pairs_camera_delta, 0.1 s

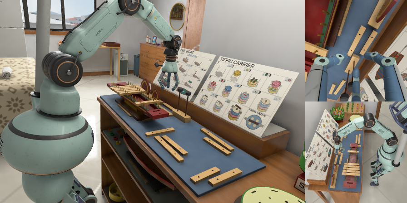R 89 -82 1226, -7 94 34, 90 -9 43, 47, tips 0 -32 146, 27 16 147, -27 16 146. Base. Camera 501, 7 -94 -34

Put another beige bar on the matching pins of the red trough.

position x=-4 y=+43 z=+23 rotation rx=+0.4 ry=-0.5 rz=+0.1 grip=+1 index index_x=+0 index_y=+0 index_z=+0 middle middle_x=+0 middle_y=+0 middle_z=+0
